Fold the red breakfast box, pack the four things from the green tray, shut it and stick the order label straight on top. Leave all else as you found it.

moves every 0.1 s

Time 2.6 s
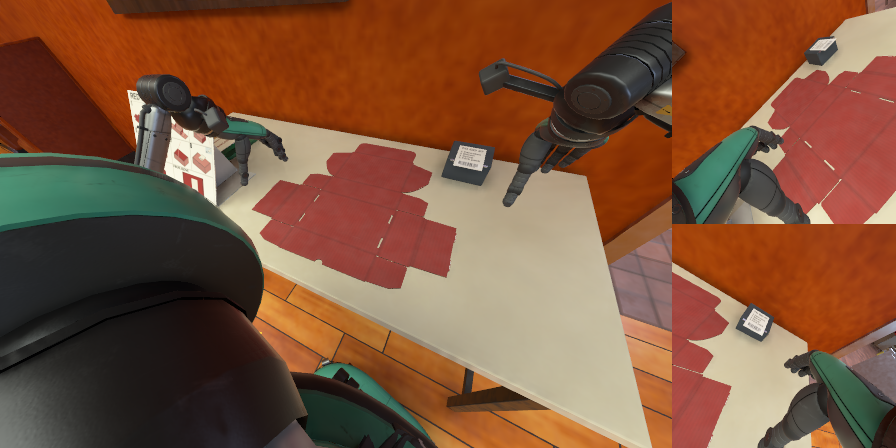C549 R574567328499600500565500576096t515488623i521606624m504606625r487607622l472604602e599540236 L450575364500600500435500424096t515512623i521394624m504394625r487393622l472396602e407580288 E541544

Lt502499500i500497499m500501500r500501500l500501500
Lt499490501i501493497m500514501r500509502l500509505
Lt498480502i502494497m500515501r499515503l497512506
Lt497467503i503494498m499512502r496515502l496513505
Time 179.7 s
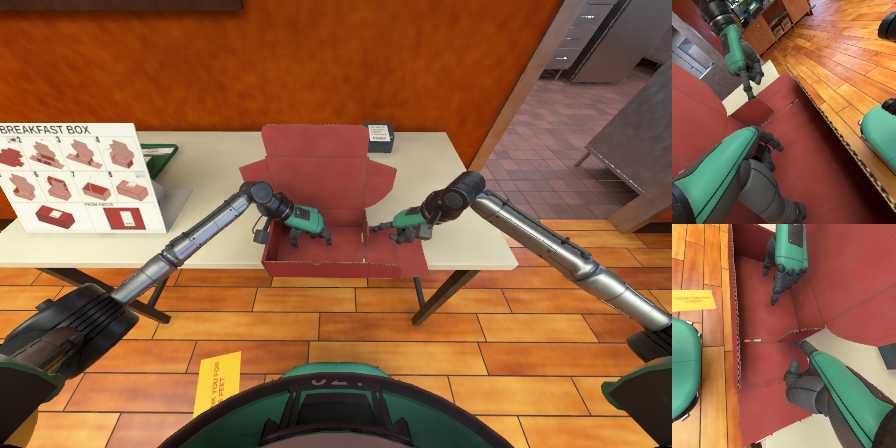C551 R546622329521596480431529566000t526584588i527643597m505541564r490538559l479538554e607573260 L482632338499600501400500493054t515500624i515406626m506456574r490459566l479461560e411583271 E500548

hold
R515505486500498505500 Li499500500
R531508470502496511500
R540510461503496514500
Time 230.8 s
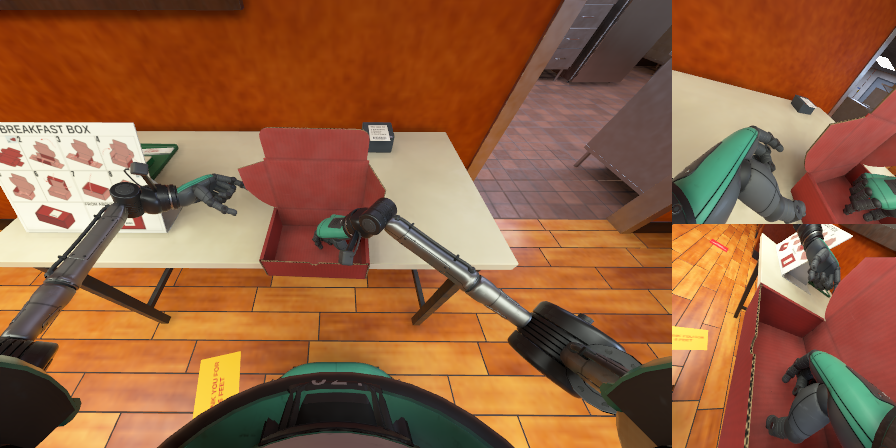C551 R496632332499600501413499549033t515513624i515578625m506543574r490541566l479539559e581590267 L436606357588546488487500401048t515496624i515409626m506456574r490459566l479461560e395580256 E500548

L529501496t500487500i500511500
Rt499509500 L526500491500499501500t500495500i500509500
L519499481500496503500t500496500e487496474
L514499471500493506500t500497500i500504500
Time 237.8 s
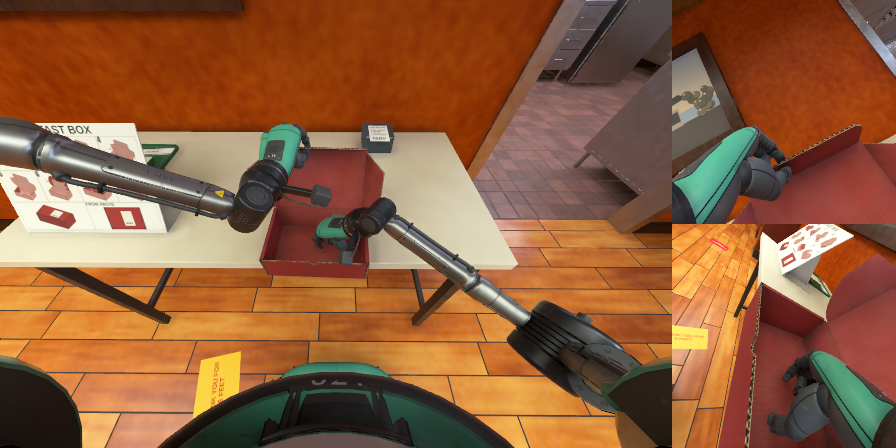C551 R496632333500600501413499549031t515516624i515580625m506543574r490541566l479539559e580590267 L484572360524562575498578437000t515455621i516442625m507455563r489458556l478458551e404515292 E500548

Rt502496501 L498527513t504478488i506530485r500499500e517503511
Ri499503500 L498515503498501500500t504476487i506529485e507500504
Le501503501
L498510501
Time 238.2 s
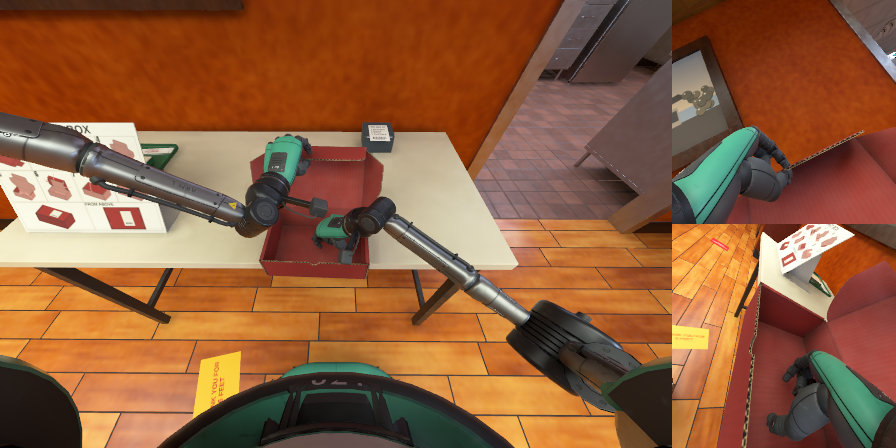C551 R496632333500600501413500549032t515515625i515581625m506543574r490541566l479539559e580590267 L484576363527557577499581441000t515456621i516442625m507455563r490457556l478458551e408515294 E500548

Ri500502501
hold
Ri500501500 L499502492493499502500t502487494i503516494
Rt502497500 L498486477488498503500t501500500i500501500
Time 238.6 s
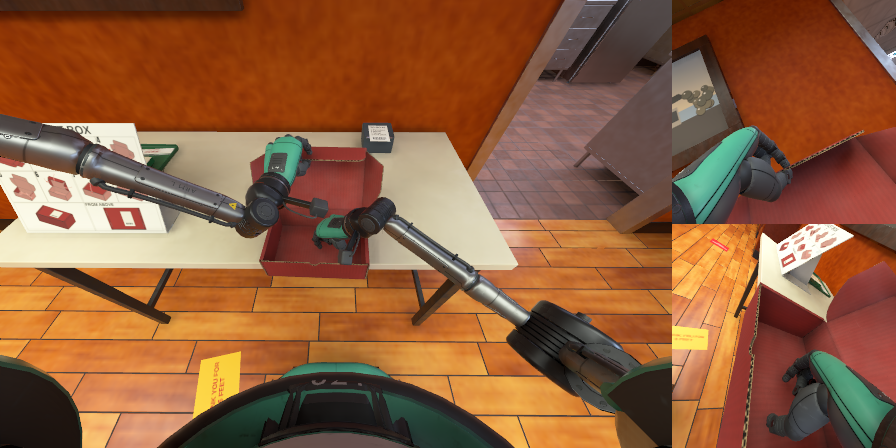C551 R496632333500600501413499549032t515514625i515580626m506543574r490541566l479539559e580590267 L484576362526559577499579439000t515456622i516441625m507455563r490457556l478458551e407514293 E500548

L496473468483497504500t500501500i500499500e485464476
L494467469481497505500t500501500i499498500
L491466477480497505500t499501500i499497500
L488468486479499504500t499503500i499497500
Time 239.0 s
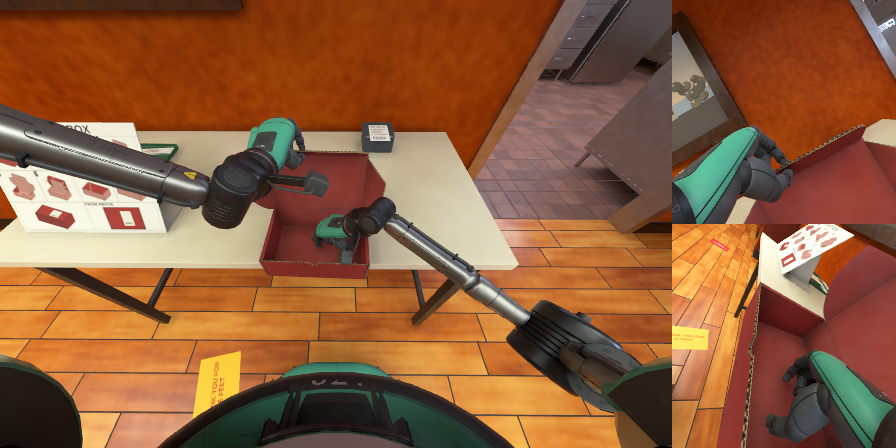C551 R496632332500600501413499549033t515514624i515580625m506543574r490541566l479539559e580590267 L481563349519576562498563422000t516458622i516439625m507455563r490457556l478458551e400499282 E500548

L483473492480501503500t500513501i500492500m500502503r500502504l500501503
Ri500501501 L475479494484503503500t500519502i500486500m500503505r500501503
L464487495488505504500t500518502i500489500m500500506r500502507l501502506
Rt501498501 L453495496492508504500m500500506r500500504l501500503
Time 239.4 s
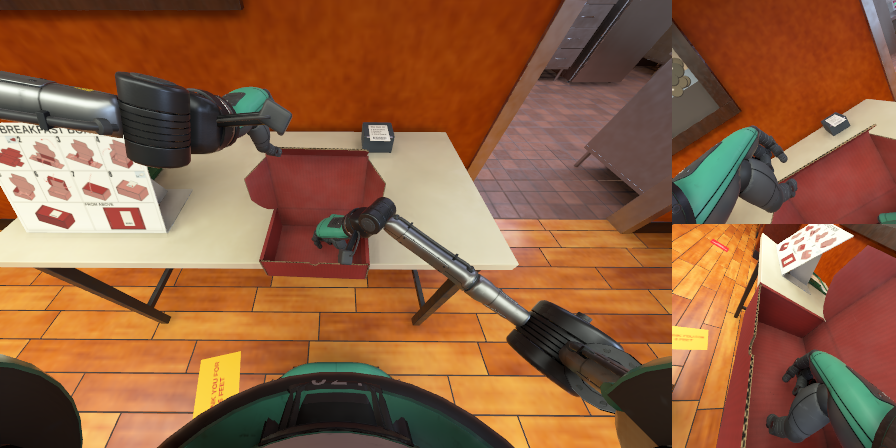C551 R496632332499600501413499549033t515514624i515579626m506543574r490541566l479539559e580590267 L471555344516589542492544410017t515475624i515427625m507457567r490458560l478460554e390494264 E500548

L446500497495510505500t500506500m499499506r500500504l500500503
L444503498497511505500t500503500m499500505r500500502l500500502e469529449
L446503498497512505500r500500502e480521453
L449503498496512505500r500500502e493502459
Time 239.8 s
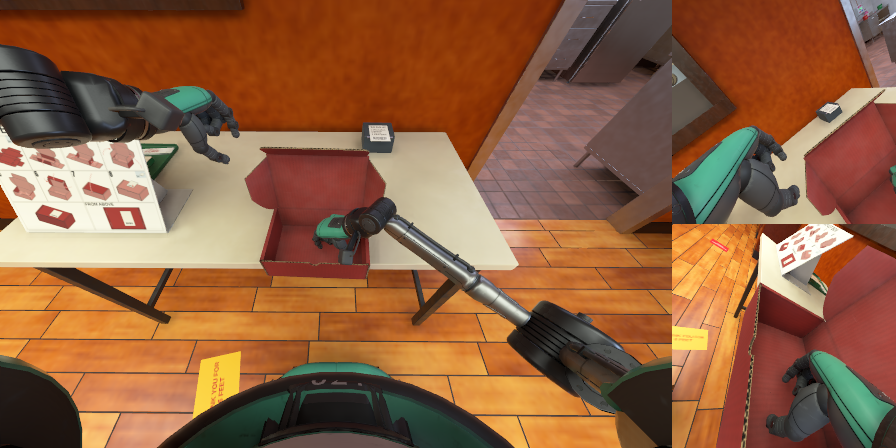C551 R496632333499600501413499549032t515514625i515579626m506543574r490541566l479539559e581590267 L448555342517592534476537410024t515480624i515426625m506457574r490459564l478460558e377505243 E500548

L450502498497511505500r500500502l501500501
L450501500498508506500r500501501e500496473
Ri501501499 L454501500498507505500r500501501e492519479
Rt501498500 L471503499497506503500l500501501e492522490
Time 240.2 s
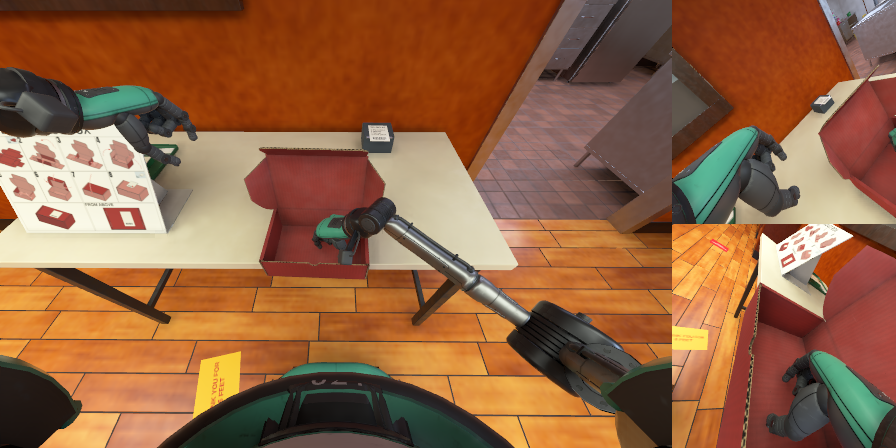C551 R496632333499600501413499549032t515514625i515580626m506543574r490541566l479539559e580590267 L427555341515594530463533413025t515481624i515425625m506457574r490459566l479460559e375506231 E500548

L488503500498504502500e497510497
hold
Rt500502500i500499500
Rt500507500i500494500m500500498r500500498l500500499
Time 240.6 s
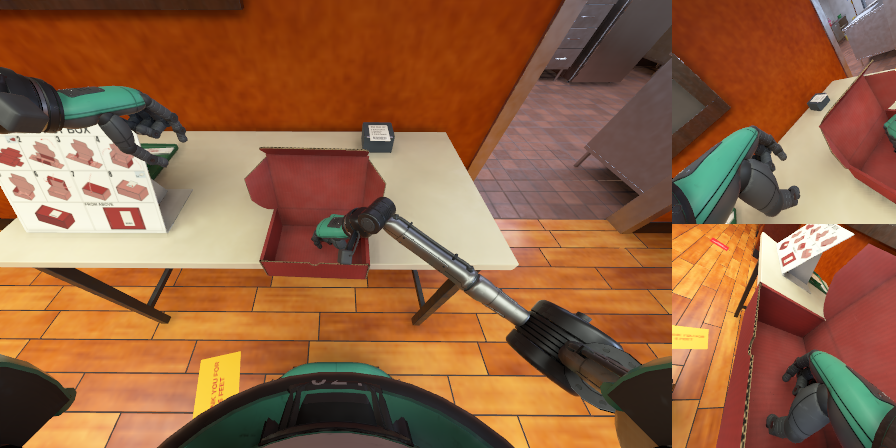C551 R496632332500600500413500549033t515514624i515580625m506543574r490541566l479539559e580590267 L424556340514595528460532414025t515481624i515425625m506457574r490460566l478461560e375508230 E500548

Rt500511499i500489500m500500497r500500497l500500497
L499501501
Rm501500497r500500497 L499500500
Rt501509499i501492499m501500497r500500497l501501498
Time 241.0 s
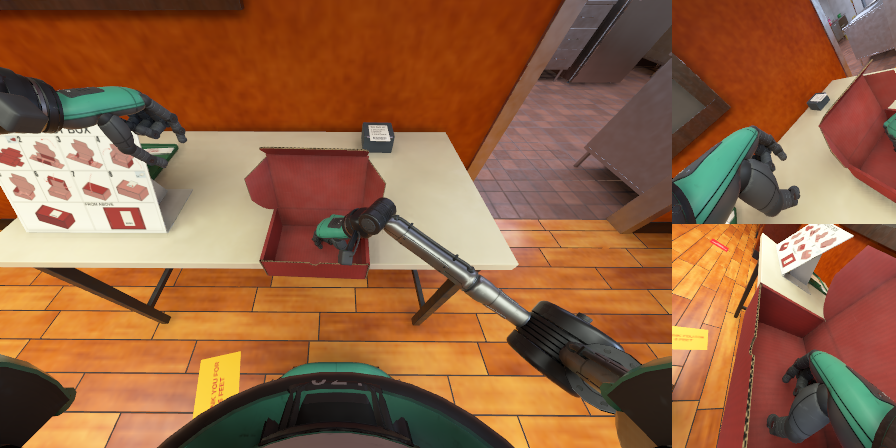C551 R496632332499600501413499549031t515514624i514578625m506543571r490541563l479539556e581590267 L424556340514595528460531414025t515481624i515425625m506457574r490460566l478461560e375508230 E500548

Rt501506500i501495500m500500497l501501498
Rt501505500i501497500m500500497r500500497l500501498
Rt501503500i501499500m500501498r500501498
R500515501t500502500i500501500m500501500r500501500l500500501
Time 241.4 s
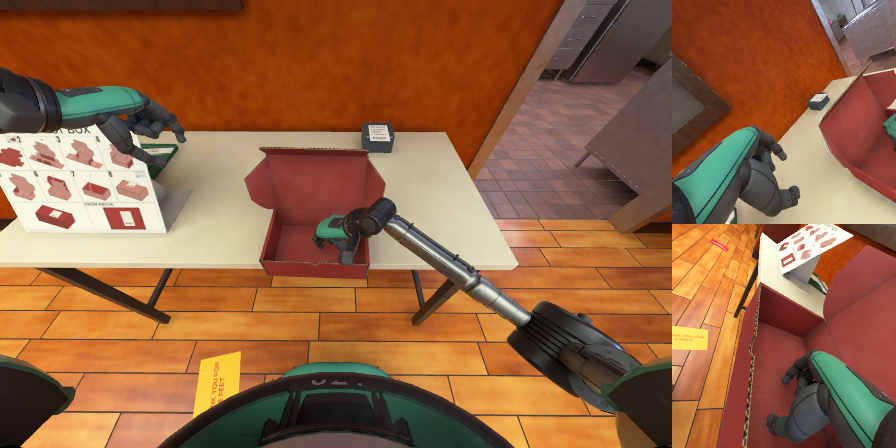C551 R496632332500600501413499549030t515514624i515576625m507544567r490541560l479541554e581590267 L424556340514595528460531414025t515481624i515425625m506457574r490460566l478461560e375508230 E500548

R496517509m500500502r500500502
R492519517499499500500t500503501i500503501m500500503l500499502
R489519525m500500503r500499502l500499502 L500502503
R486518530500499500500r500500502
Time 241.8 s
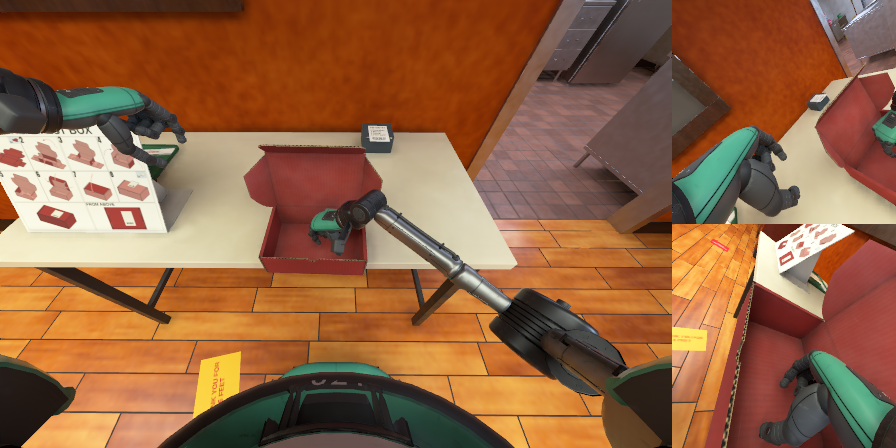C551 R491632340500600499412500548039t519501624i517566623m506544570r490540562l478539556e575589273 L424555340514595528460532414025t515481624i515425625m506457574r490460566l478461560e375508231 E500548

R485518532501498500500t496517500i499508502m500500502l501500502
R485518532t496523499i499504501m500500499r500501500l501500500
R486518532501499500500t497530498i500498500m500500497r500500497l500501498
R485517531t498534497i500496500l500500498
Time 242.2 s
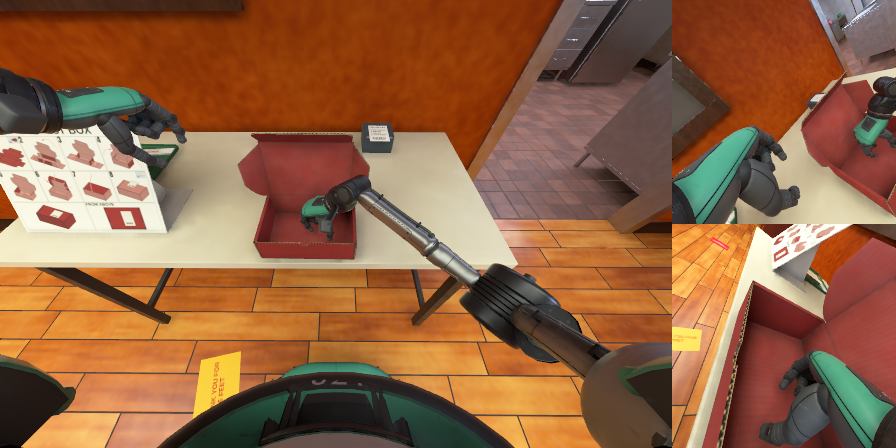C551 R484633351501600499412501547036t519502624i517563622m506544569r490541562l479540556e564585281 L424555340514595528459531414025t515481624i515425625m506457574r490460566l478461560e375508230 E500548

R485517532501499501500t498533497i500498500m500500497r500500497l500500498
R487517527t497528498i499503501m500500497r500500497l501501498
R493517517t497521499i499509502m500500497l501501498
Rt496517500i498511503m500500497r500501497l500501498
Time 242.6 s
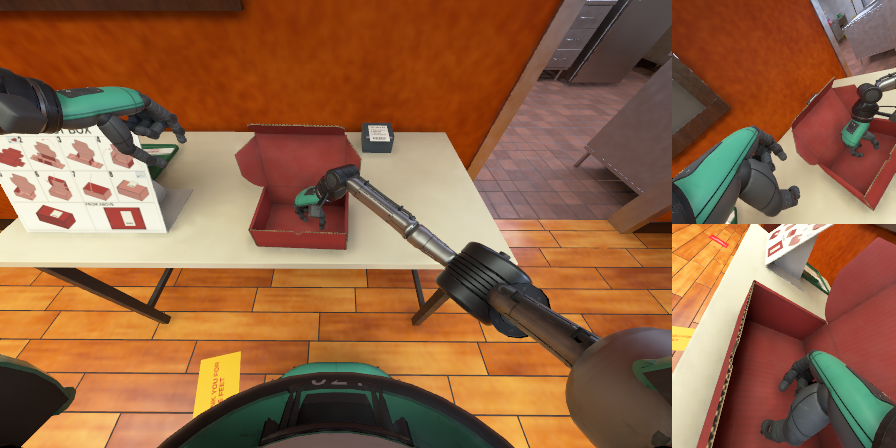C551 R480633359502600499411503546031t519506624i517561622m507544566r490541559l479541553e554580287 L424556340514595528460531414025t515481624i515425625m506457574r490460566l478461560e375508230 E500548

Rt496515500i498513503m500501498l500501498
R502517501t496512500i498512503m500501500r499501499l500500499
R502509499t498509500i499512502m500500502r499500502l500499501
R502490496t498508500i499512502m500499504r500500503l500499503
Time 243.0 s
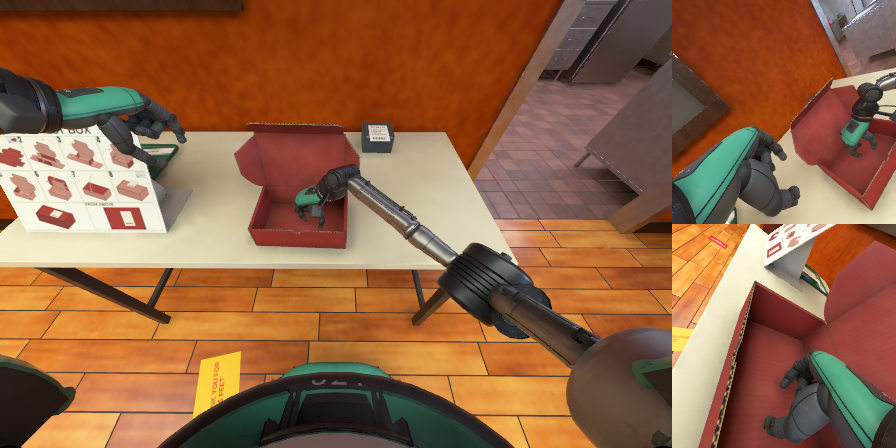C551 R480632359501600499411502546029t517513625i516568624m507544566r490542558l478540553e555580286 L424556340514595528460531414025t515481624i515425625m506457574r490460566l478461560e375508230 E500548

R500468493t498506500i499511502m500499504r500499504l500499503
R499449492m500500506r500499503l500499503
R503445488501501502500t499498500i500503500m500500506r500500502l500500502
R509450481503506504500r500500502l500500502
